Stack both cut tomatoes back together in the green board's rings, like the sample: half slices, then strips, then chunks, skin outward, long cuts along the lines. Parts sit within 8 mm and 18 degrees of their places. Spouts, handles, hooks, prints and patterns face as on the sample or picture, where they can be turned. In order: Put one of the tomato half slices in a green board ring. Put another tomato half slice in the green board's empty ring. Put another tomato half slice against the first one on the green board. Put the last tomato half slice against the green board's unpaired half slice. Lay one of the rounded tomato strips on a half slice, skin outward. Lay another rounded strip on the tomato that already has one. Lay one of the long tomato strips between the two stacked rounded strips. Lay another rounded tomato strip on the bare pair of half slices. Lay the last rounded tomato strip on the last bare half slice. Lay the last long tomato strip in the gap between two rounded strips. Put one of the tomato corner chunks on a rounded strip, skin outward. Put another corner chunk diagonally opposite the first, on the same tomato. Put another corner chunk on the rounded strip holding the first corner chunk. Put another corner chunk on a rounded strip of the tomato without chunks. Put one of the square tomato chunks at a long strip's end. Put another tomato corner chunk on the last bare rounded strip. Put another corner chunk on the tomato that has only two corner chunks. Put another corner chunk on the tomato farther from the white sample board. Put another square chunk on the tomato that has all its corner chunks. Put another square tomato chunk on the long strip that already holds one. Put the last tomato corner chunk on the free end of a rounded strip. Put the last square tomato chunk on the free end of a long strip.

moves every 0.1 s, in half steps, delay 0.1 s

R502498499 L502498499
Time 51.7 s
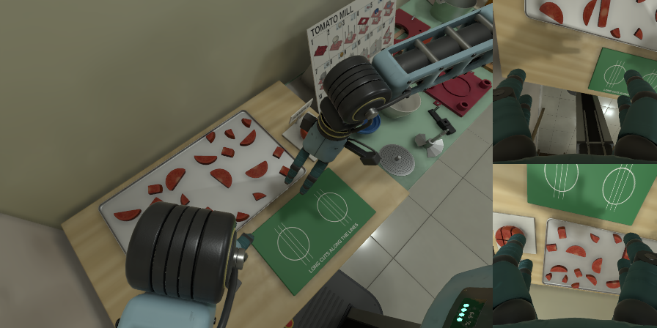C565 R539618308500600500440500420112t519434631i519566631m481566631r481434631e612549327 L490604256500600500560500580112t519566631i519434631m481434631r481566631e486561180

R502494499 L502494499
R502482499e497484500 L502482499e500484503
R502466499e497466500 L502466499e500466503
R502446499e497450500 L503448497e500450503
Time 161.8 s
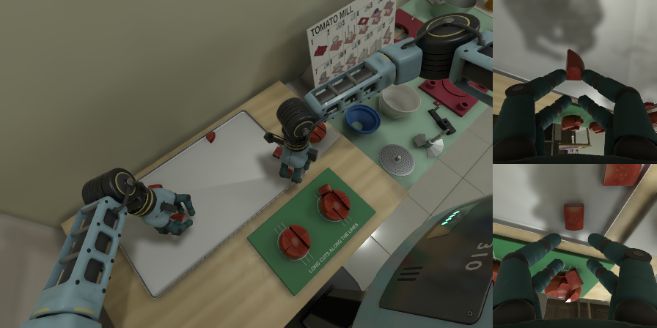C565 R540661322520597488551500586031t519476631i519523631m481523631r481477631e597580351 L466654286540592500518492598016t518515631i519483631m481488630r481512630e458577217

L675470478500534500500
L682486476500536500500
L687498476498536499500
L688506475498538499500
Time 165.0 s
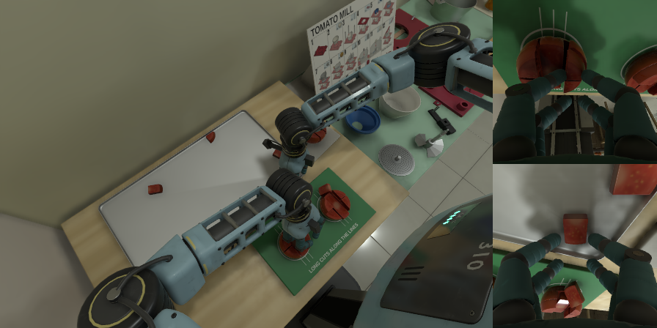C565 R540668322519597489550500586031t519476631i519523631m481523631r481477631e596584350 L542658277535591479565493575016t518515631i519483631m481488630r481512630e468588239

L501500498
hold
R502500497
Rt500506500i500491500m500494500r500505500 Lt500498500i500502500
Lt500499500i500499500
Ri500496500 Lt500502500i500498500m500498500r500502500
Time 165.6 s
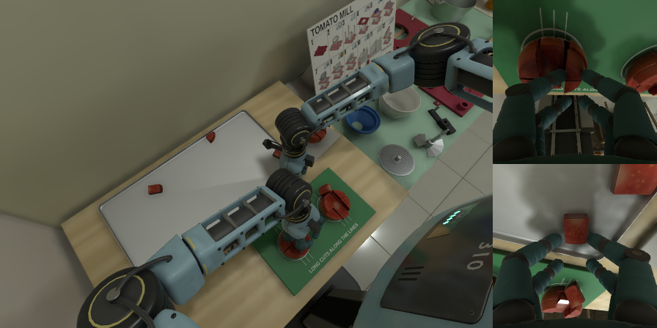C565 R540668321519597489550500586025t519479631i519520631m481521631r481478631e596584350 L541658277535591479565493575016t518515631i519483631m481488630r481512630e468588239

Rt500501500i500501500m500494500r500505500 Lt500505500i500496500m500495500r500505500
Ri500501500 L501498498t500509500i500493500m500490501r500509501
Rr500504501 L501496498i500494500m500491501r500509501
R501498498t500504499i500494499m500496499r500503499 L501484498i500497500m500493501r500507501
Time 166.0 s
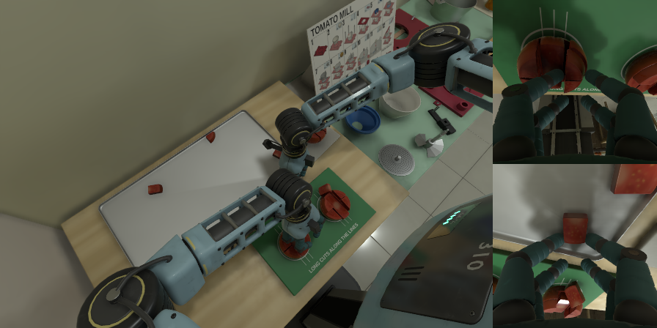C565 R540668321519597489550500586023t519481632i519519631m481515631r481483631e596584350 L541658277535591479565493575027t518521631i519478632m481483630r481517630e468588239

R501494498m500497498 L501468498t500501500
R501484498t500505498i500493498m500497498r500502498 L490456500502506501500m500497500r500503500
R501470498t500505499 L471456499506516505500r500502500e482464497
R502452491 L436464502511534508500
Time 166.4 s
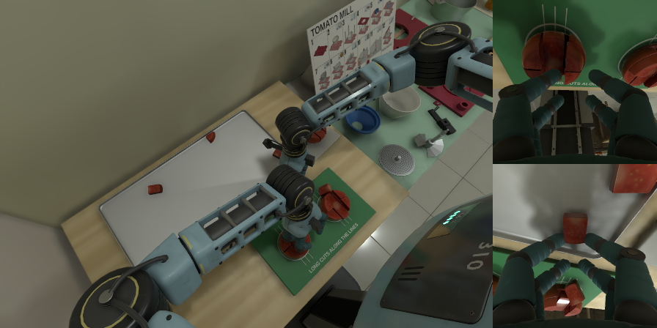C565 R540667321519597489550500586020t519482631i519518631m481512630r481486630e596583350 L541653277534592479567492574032t518524631i519476632m481477631r481523631e467586239

R501434481500502500500 L398474507519558514500
R503426460500506500500 L363482513521578518500
R507432433500510500500 L343490518521592523500
R510446413500514500500 L332494525517600525500
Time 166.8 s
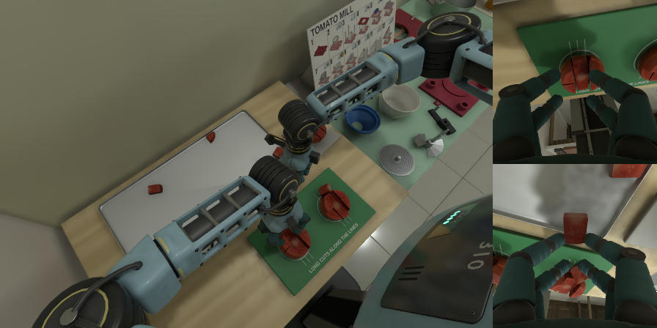C565 R540658319519598489551500586020t519482631i519518631m481511629r481487629e597580351 L527649278523595480584491554031t518523631i519476632m481476631r481523631e462578236

R512464400500516500500 L330498531511602526500
R512480392498518499500 L330502538504604528500
R512492390498518499500 L333508544497604528500
R513500388498518499500 L335518552491604528500
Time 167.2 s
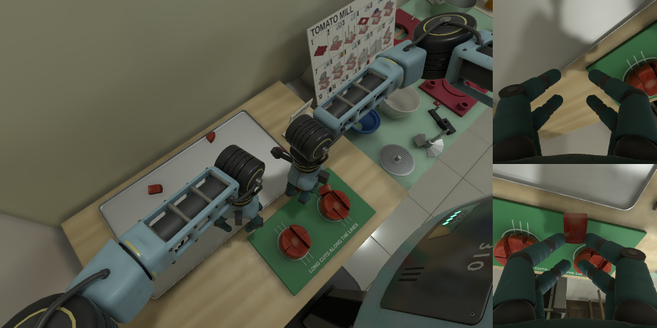C565 R541651304517598488558500581020t519482632i519518631m481511629r481487629e594579351 L499649283499598481600501500031t518523631i519476632m481476631r481523631e459571233

R513504388500518500500 L336526558486604529500
R513508388500518500500 L336534563479604532500
R513510388497518500500 L340536568472602531500
R512510392497518500500 L344536573467598531500
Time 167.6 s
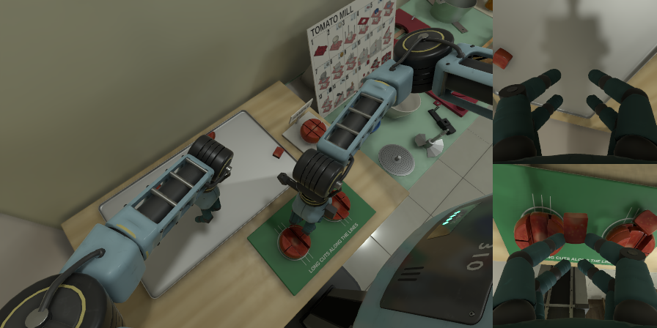C565 R543652283517598486567499574020t519482632i519518631m481511629r481487629e587584346 L468654293470594483578513438031t518523631i519476632m481476631r481523631e460568237

R513510395497516500500 L351530577463592530500
R512508407500516500500 L369522572464582528500
R510504423500514500500 L395512562468566526500
R508502446 L427504545477548518500
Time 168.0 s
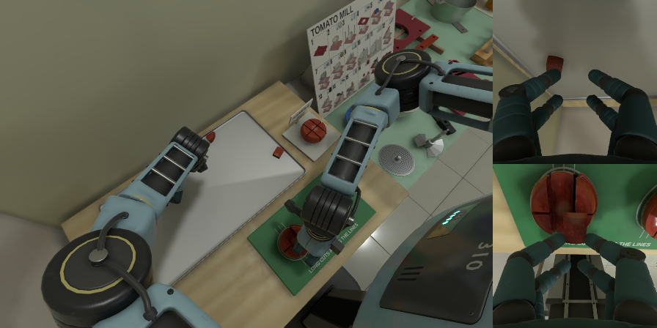C565 R545653267515597484574499567020t519482632i519518631m481511629r481487629e580590339 L443659305449585485537506407031t518523631i519476632m481476631r481523631e466570248

L460500527
R505500486 L486500512495514506500
L498500503
hold
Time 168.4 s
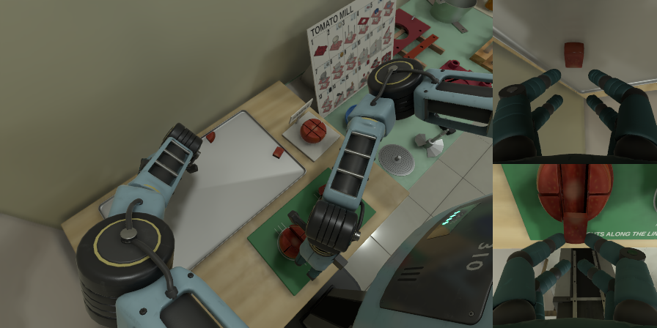C565 R545654262515598483576499565020t519482632i519518631m481511629r481487629e577592335 L436659310442580487521500402031t518523631i519476632m481476631r481523631e470573253

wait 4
R502500501
hold
hold
R502512501500502500500 L501514498
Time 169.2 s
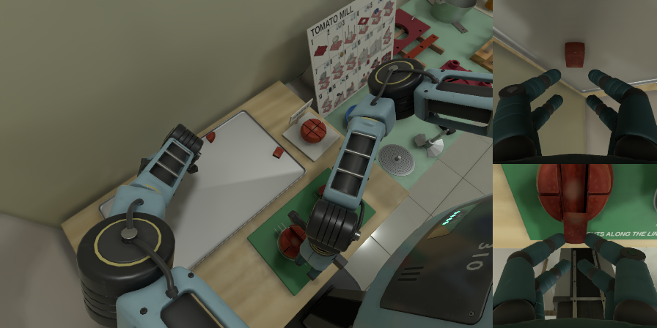C565 R545654262515597483576500565020t519482632i519518631m481511629r481487629e577592335 L436659310441580488521500402031t518523631i519476632m481476631r481523631e470573253

R502522501 L501528498
R502528501 L503536500
R502526501 L503532500
R503520500 L503524500
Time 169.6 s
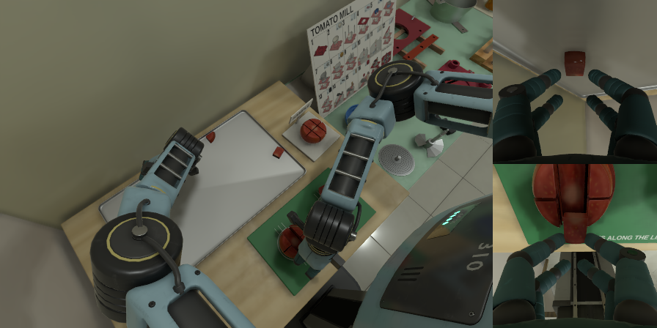C565 R545657262515597483576499564020t519482632i519518631m481511629r481487629e577593335 L436664310441580488521500402031t518523631i519476632m481476631r481523631e472575254

R503514500 L503514500
L501508498
hold
hold
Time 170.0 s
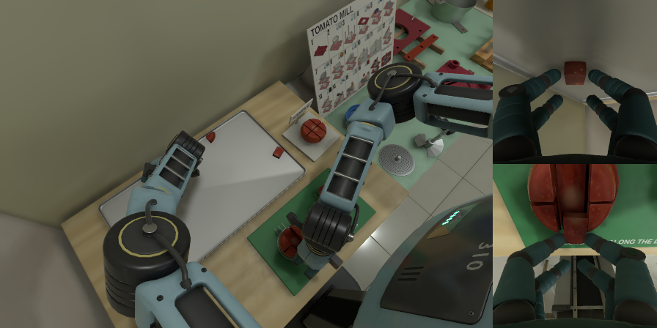C565 R545659262515597483577500564020t519482632i519518631m481511629r481487629e578594335 L436666310441580488521500402031t518523631i519476632m481476631r481523631e474578255

hold
Rt500503499i500495499 Lt500494499i500506499m500505500r500495500
R501500498500498500500t500501500i500498500 Lm500510500
Rt500499500i500501500m500501500r500499500 Lt500494500i500506500m500506500
Rt500497500i500503500m500504500r500496500 Lt500496500i500505500m500504500r500495500
